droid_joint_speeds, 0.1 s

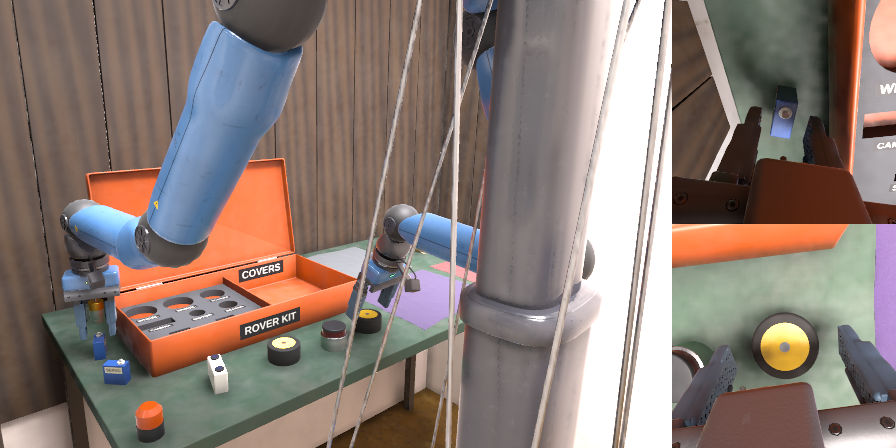R joints 4 -30 126 1 -74 -4, 333 -227 53, 37 0 -93, 0 -100 0, 94. L joints 4 32 59 0 -91 -27, 620 250 56, 0 0 -100, -39 -92 0, 40. Torso joints 735. Base. Camera -341 534 492, 69 -68 -24, -70 -72 1

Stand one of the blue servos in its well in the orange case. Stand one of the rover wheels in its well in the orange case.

[0.00, 0.05, -0.22, 0.00, 0.17, -0.01, 0.00, 0.01, 0.05, -0.30, 0.00, 0.25, -0.01, 0.57, 0.000, 0.000, 0.000, 0.00]
